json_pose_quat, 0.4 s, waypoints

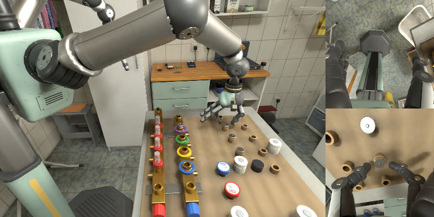R 470 -616 57, 0 0 -100, -42 91 0, 35, tips 0 -27 145, 23 102 129, 0 26 147, -23 103 129. L 409 -47 239, 0 0 -100, 0 -100 0, 126, tips 0 76 145, 23 -74 147, 0 -74 147, -23 -74 147. Base. Camera -152 -726 482, 70 49 -52, 56 -83 -4
{"right": {"position": [0.470, -0.616, 0.057], "rotation": [0.001, -0.213, 0.977, 0.002], "gripper": 0.035, "thumb": [0.000, -0.027, 0.145], "index": [0.023, 0.102, 0.129], "middle": [0.000, 0.026, 0.147], "ring": [-0.023, 0.103, 0.129]}, "left": {"position": [0.409, -0.047, 0.239], "rotation": [0.001, -1.000, 0.000, 0.001], "gripper": 0.126, "thumb": [0.000, 0.076, 0.145], "index": [0.023, -0.074, 0.147], "middle": [0.000, -0.074, 0.147], "ring": [-0.023, -0.074, 0.147]}, "base": [0.000, 0.000, 0.000]}

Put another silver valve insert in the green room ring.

{"right": {"position": [0.469, -0.616, 0.042], "rotation": [0.002, -0.213, 0.977, 0.002], "index": [0.023, 0.103, 0.129]}}
